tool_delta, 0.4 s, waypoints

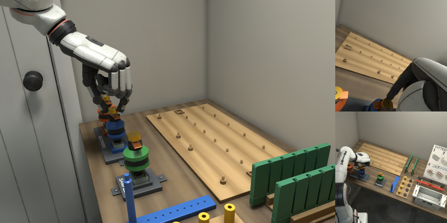R -153 241 647, 1 100 1, 100 -1 3, 9, tips 22 45 177, 22 87 178, 10 63 100, -14 58 89, -31 58 79. Camera 1228, -2 38 93, 100 5 0

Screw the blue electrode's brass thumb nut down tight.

R500500501500499500505t492497500i508503500m500500500r500500499l500500499
